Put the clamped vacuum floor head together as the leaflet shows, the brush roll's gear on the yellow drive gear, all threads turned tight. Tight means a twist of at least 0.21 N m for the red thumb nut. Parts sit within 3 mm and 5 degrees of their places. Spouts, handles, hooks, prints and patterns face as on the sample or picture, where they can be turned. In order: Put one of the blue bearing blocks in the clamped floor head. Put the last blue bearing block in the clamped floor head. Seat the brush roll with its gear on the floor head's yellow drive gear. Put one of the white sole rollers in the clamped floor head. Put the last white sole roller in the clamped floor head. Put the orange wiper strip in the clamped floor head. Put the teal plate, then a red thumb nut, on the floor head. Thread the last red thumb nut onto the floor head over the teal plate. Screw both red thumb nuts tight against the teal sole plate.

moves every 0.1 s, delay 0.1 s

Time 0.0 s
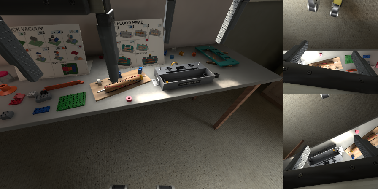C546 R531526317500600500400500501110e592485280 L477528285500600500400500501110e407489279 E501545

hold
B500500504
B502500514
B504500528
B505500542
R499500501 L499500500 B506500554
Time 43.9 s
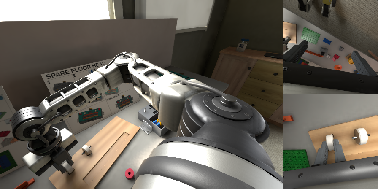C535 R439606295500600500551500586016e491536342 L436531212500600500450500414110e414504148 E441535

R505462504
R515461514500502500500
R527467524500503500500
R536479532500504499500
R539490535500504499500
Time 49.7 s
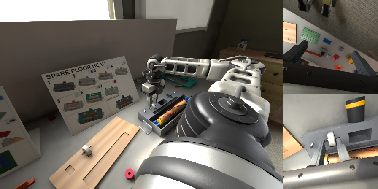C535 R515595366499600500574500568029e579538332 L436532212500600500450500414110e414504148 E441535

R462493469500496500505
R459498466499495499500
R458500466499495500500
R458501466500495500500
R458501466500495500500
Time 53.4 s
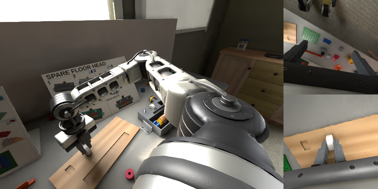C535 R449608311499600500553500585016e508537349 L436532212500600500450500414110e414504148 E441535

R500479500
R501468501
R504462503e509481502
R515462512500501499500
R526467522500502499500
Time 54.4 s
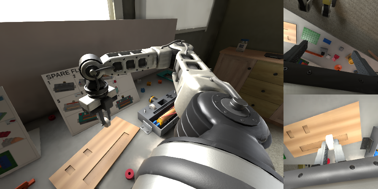C535 R469585328500600500557500582016e535530352 L436532212500600500450500414110e414504148 E441535

R542501535500503499500
R542500535501503500500
R541500535501503500500
R541500535501504499500
R542500535500504499500e533509479
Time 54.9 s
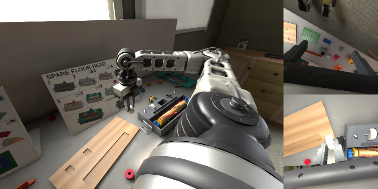C535 R494585349500600501563499577016e565536343 L436532212500600500450500414110e414504148 E441535

R542500535500503500500e530511479
R542500535500503500500e525511481
R541500535501503499500
R541500534501504499500
R541500535501504499500
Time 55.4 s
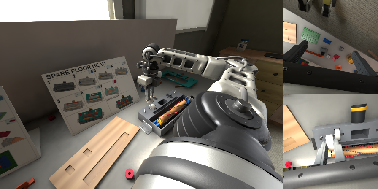C535 R514585366500600501567499574016e577540335 L436532212500600500450500414110e414504148 E441535

R542500535500503500500
R542500535500503500500e507502493
R541500534500503499500e504502496
R537503532501503499500e501502499 Le502498499
R533508528501503499500e499501501
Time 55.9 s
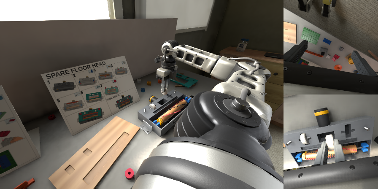C535 R536585384501600500572499570016e582540330 L436531212500600500450500414110e414504148 E441535

R524514520
R515518513501501500500
R507516506
R502511502
R499506500
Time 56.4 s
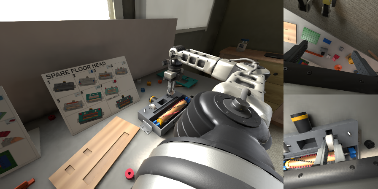C535 R545593392501600501574498568016e582541330 L436532212500600500450500414110e415503148 E441535

R499504500
hold
hold
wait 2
R499501500
R499503500500501500500
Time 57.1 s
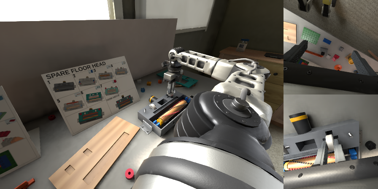C535 R545594392501600501574498568016e582541330 L436532212500600500450500414110e415503148 E441535

R499505500
R500505500
R500505500
R500505500
R500506500
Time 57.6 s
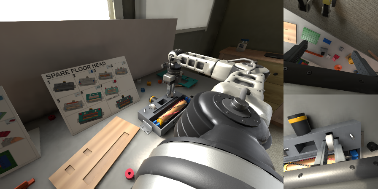C535 R545597392501600501574498567016e582540330 L436532212500600500450500414110e415503148 E441535

R500506500
R500505500
R500505500
R500505500
R500505500
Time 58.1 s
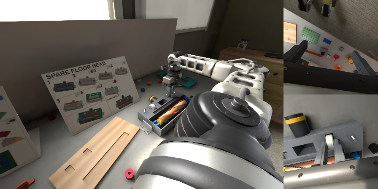C535 R545600392501600501574498567016e582540330 L436532212500600500450500414110e415503148 E441535

R500505500
R500504500
hold
hold
R500501500500500500513
hold
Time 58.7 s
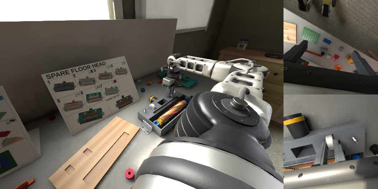C535 R545601392501600501574498567016e582540330 L436532212500600500450500414110e415503148 E441535

hold
hold
hold
hold
R500490500
R499481499500499500500
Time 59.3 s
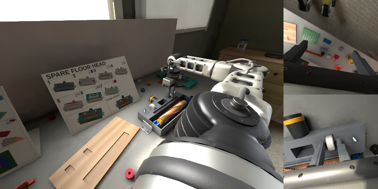C535 R545601392501600501574498567029e582540330 L436532212500600500450500414110e415503148 E441535

R490477491500496500500e501502499
R479479482500493500500e501502499
R468485474500490500500e500501500
R461493468499487500488e498500502
R457498465499486500500e495500505
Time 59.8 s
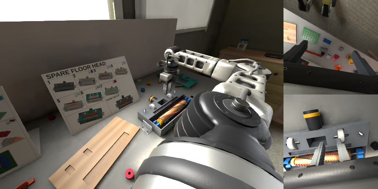C535 R537592385501600502567498574029e582541329 L436532212500600500450500414110e415503148 E441535

R456500464499486500500e492498508
R457500464500486500500e490497510
R457500464500486501500e487496512
R457500464499486501500e483496515
R457500465499486500500
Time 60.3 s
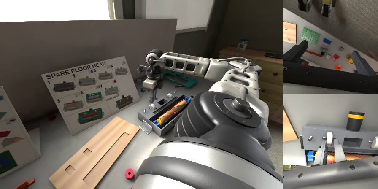C535 R514591366501600502546498589017e578540334 L436532212500600500450500414110e415503148 E441535

R457501465499486500500
R456501464499486501500
R457500464500486501500
R457500465500486500500
R457500465499486500500
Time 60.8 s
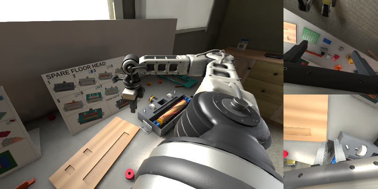C535 R491591347500600501522499598017e563536344 L436532212500600500450500414110e415503148 E441535

R457500465499486500500
R457500464500486501500e447489512
R457500464500486501500
R457500465500487500500
R457500465499487500500
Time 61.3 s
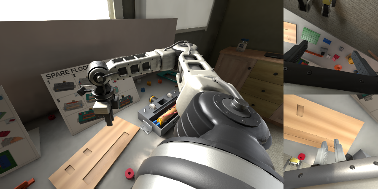C535 R468591328500600501495499600017e536530352 L436531212500600500450500414110e415503148 E441535

R457500465499486501500
R457500465499485501500
R457500464500486500500
R457500464500486500500e445497481
R457500464500486501500e450496478
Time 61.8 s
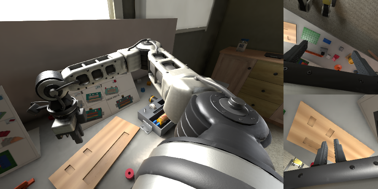C535 R445591309501600501471500596017e505528348 L436531212500600500450500414110e415503148 E441535

R457500465500486501500
R457501465500486500500
R456500465499486500500
R457500464499486501500
R457500465500486501500
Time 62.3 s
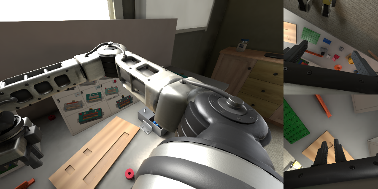C535 R422592290501600500447500585017e479529333 L436532212500600500450500414110e415503148 E441535

R458501465500486501500
R459503467500487500500
R464509471500488500500
R471515477500490501500
R481520486500494501500
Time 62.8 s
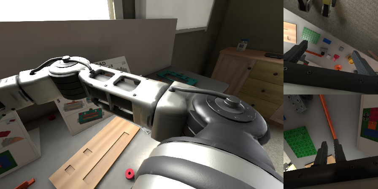C535 R400594271501600500427501568017e460534306 L436532212500600500450500414110e415503148 E441535

R489522494500497501500
R495518498
R499512500
R500506501
hold
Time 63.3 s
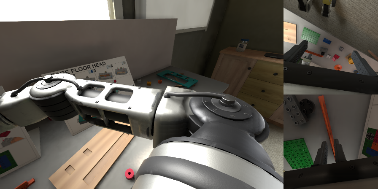C535 R395603267500600500424500564017e458538302 L436532212500600500450500414110e415503148 E441535

hold
hold
R500504499
R500510499
R500517499
R500519500
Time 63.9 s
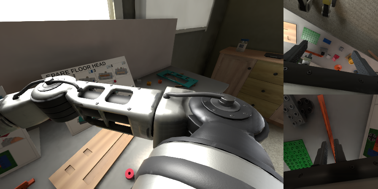C535 R395605267500600500424500565017e458539302 L436532212500600500450500414110e415503148 E441535

R500515500
R500509500
R500504500
hold
hold
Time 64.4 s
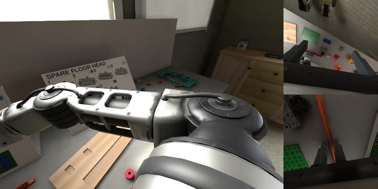C535 R395612267500600500424500565017e458543301 L436532212500600500450500414110e415503148 E441535

R500500500500500500483
hold
hold
hold
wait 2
R500491500
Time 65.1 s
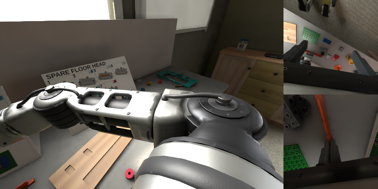C535 R395612267500600500424500565003e458543301 L436532212500600500450500414110e415503148 E441535

R501480500
R501467501
R504459503
R515459512
R528466521500501500500
